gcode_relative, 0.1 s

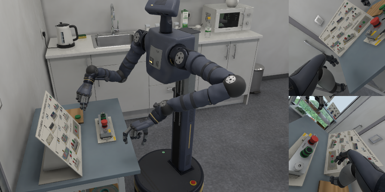R 537 -111 123, 31 8 -95, 52 82 24, 45, tips 15 16 125, 24 77 126, 6 77 125, -10 40 66, -22 39 60. L 439 329 122, 34 9 -94, -89 36 -29, 66, tips 15 -6 125, 24 -87 125, 7 -87 125, -10 -40 66, -21 -39 59. Base. Camera 873 1213 897, -43 -77 -48, -87 50 -2

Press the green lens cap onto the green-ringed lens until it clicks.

T1 G91 G1 X6.5 Y-17.3 Z-11.3 A-1.0 B3.5 C-1.5 S45.6
T2 G91 G1 X0.0 Y0.0 Z0.0 A0.0 B0.0 C0.0 S65.8
